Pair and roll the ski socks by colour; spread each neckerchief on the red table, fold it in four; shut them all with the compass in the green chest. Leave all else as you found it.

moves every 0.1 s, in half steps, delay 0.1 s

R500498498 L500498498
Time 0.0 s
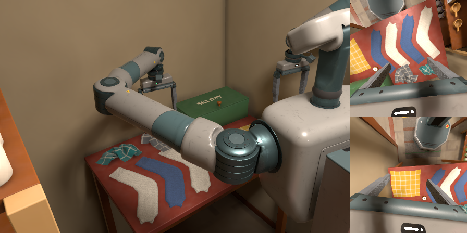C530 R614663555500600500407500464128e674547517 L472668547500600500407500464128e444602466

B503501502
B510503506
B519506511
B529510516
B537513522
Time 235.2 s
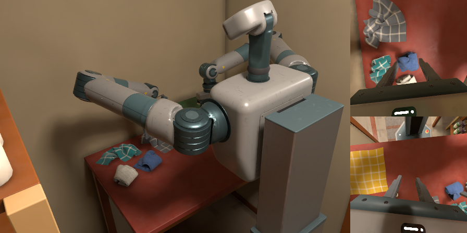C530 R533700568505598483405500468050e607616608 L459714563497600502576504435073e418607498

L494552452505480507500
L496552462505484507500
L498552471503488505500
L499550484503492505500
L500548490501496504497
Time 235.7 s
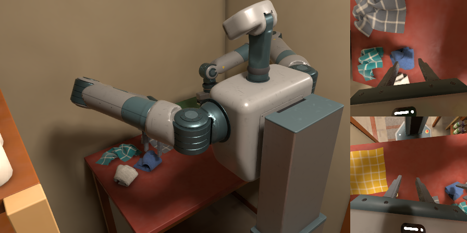C530 R533700568505598483405500468050e607616608 L458725554492600505584510447068e416613496

L501548496503500505497
L500546498e511534515
L500546498
L500542498502500502500e505542505
L500538498e499550496
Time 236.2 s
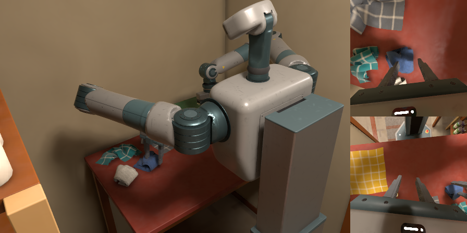C530 R533700568505598483405500468050e607616608 L457736553489599506585513448065e417620498

L500530498e496548491
L500518498502500500500
hold
L501504496
hold
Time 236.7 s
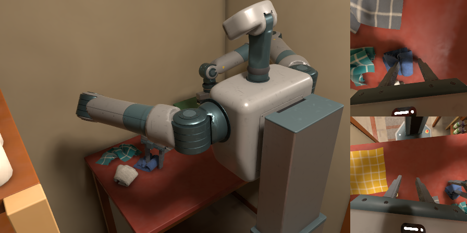C530 R533700568505598483405500468050e607616608 L457742553488599507585514449065e417627497

hold
hold
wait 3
L498500500500500500496
L493500503500500500491
L491500504
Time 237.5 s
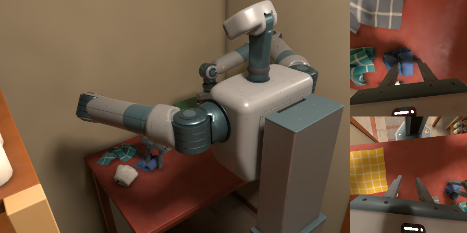C530 R533700568505598483405500468050e607616608 L457742553487599508585515449056e417627497

L491500504498500500494
L491500504
L491500504498500498494
L491500504
L493500503498500498494
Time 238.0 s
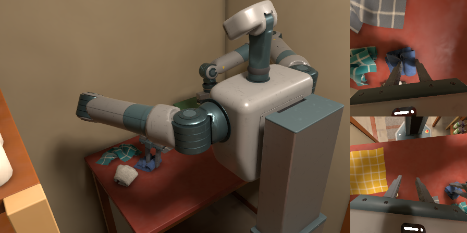C530 R533700568505598483405500468050e607616608 L455742554487599507585514449045e417627497

L493500503498500498500
L494502501498500498494
L493502503
L493502503498500498494
L493502503
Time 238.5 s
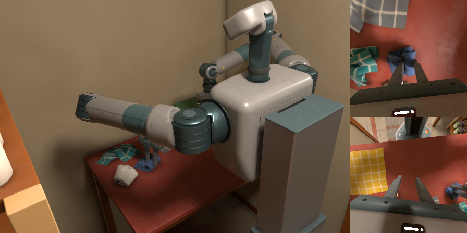C530 R533700568505598483405500468050e607616608 L454742555489599506585513449028e416627496

L493502503498500498493
L493502503
L491502502498500498490
L494502501498500498490
L496504499498500498492
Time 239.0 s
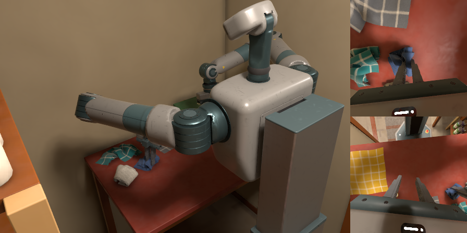C530 R533700568505598483405500468050e607616608 L452741556490599505585511448017e416627496

L498504500498500498492
L498504500498500498493
L498504500500500498493
L498504498500500498493
hold
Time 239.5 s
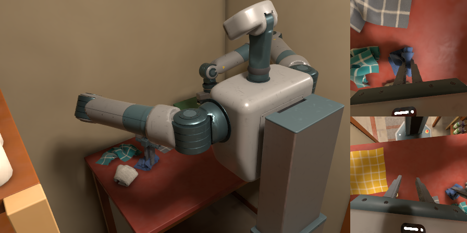C530 R533700568505598483405500468050e607616608 L452741556492600505585509448014e416627496

hold
hold
L508500493
L517498487498500498500
L529494480497500495500
L538492474
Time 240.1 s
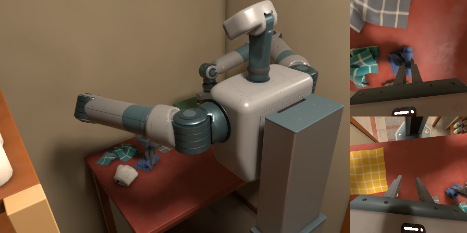C530 R533700568505598483405500468050e607616608 L453741555493600505585509448014e416627495

L541488472495500493500
L540486474495500493500
L533484479493498492500
L526484483494500490500
L517480489492500488500
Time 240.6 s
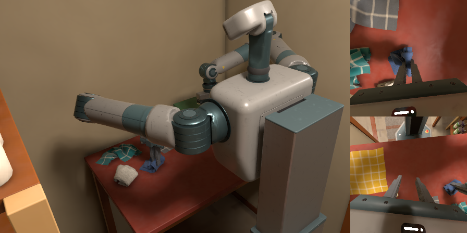C530 R533700568505598483405500468050e607616608 L461739551497600501586503448014e415626495

L508476491491500484500e493488492
L503472495488500481500e493490492
L503470497487500477500
L502470498483500474500
L500472498484500472500
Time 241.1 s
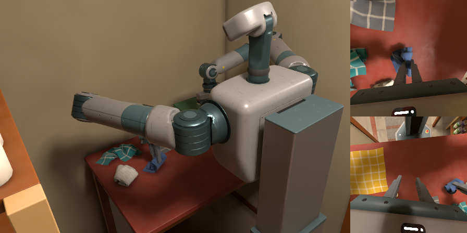C530 R533700568505598483405500468050e607617608 L462734550509599494585489448014e414625493

L496478501482500471500
L491484504484500472500
L484488509482500470500
L477490513482500470500
L472492516484500472500
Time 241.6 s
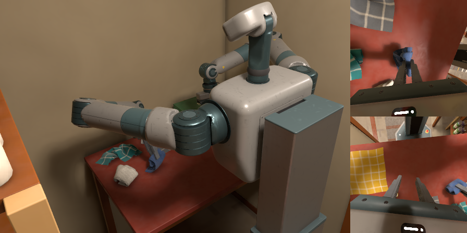C530 R533700568505598483405500468050e607617608 L460730551529594482580465451014e413629491

L472494516483500474500
L472498516487500477500
L474502515486500479500
L475508513488500479500
L477512513488500481500
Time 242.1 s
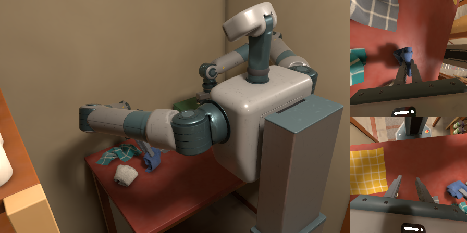C530 R533700568505598483405500468050e607617608 L455730554544585473573448456014e417637495

L477516511489500483500
L479518510491500486500
L481516510492500488500
L484514507494500490500
L491508504495500493500
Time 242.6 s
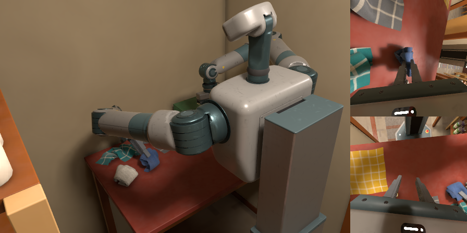C530 R533700568505598483405500468050e607617608 L450733557555577467566436460014e425646502

hold
hold
hold
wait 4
L503496495
hold
